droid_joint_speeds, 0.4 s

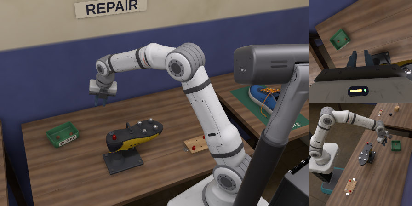R joints -17 32 89 0 45 -137, 670 184 237, 24 7 -97, -43 -89 -17, 23. Torso joints 497. Base. Camera -260 609 1057, 61 -48 -63, -58 -81 6

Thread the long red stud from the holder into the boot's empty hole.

[0.24, -0.35, 0.55, 0.02, 0.00, 0.28, 0.79, 0.000, 0.000, 0.000, 0.000]
